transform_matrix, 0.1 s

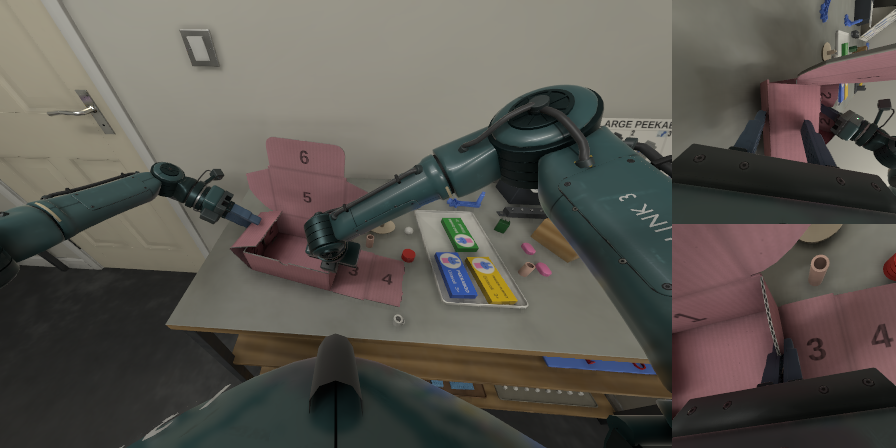R 472 -8 24, 44 -14 -89, -29 -96 0, 2. L 549 222 81, 0 -78 -63, -43 -57 70, 50. Base. Head 0 43. Camera 111 0 484, 73 0 -68, 0 -100 0
right matrix: 0.846 -0.294 0.445 0.472 -0.260 -0.956 -0.135 -0.008 0.465 -0.001 -0.885 0.024; gripper: 0.002
left matrix: 0.905 -0.426 -0.005 0.549 -0.272 -0.569 -0.776 0.222 0.328 0.704 -0.630 0.081; gripper: 0.050
base: 0.000 0.000 0.000
head: -0.001 0.751

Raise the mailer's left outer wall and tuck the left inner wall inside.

right matrix: 0.846 -0.296 0.444 0.473 -0.262 -0.955 -0.138 -0.010 0.465 0.000 -0.885 0.018; gripper: 0.000
left matrix: 0.877 -0.475 0.077 0.540 -0.261 -0.604 -0.753 0.205 0.404 0.640 -0.654 0.087; gripper: 0.064
head: 0.002 0.751
